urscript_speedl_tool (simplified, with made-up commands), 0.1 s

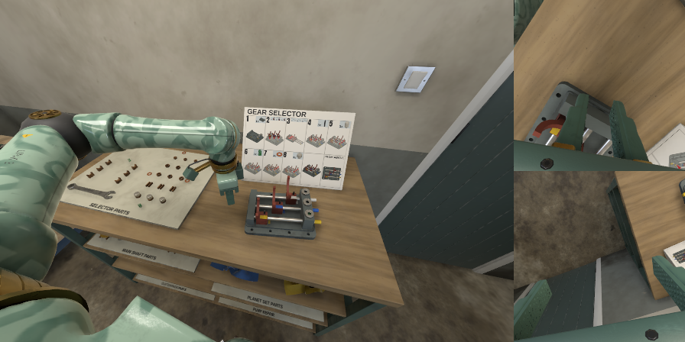R 509 45 210, 0 100 0, -93 0 36, 110. L -82 401 336, 1 100 1, -27 0 96, 25. Base. Camera 525, 0 66 75, 100 0 0

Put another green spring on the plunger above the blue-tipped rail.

right: speedl(in_tool([0.000, 0.000, 0.000, 0.00, 0.00, 0.00]), a=5)
right: rq_move(0)
left: speedl(in_tool([0.220, 0.083, 0.003, -0.06, -0.01, 0.13]), a=5)
left: rq_move(198)
set_base([0.000, 0.000, 0.00])
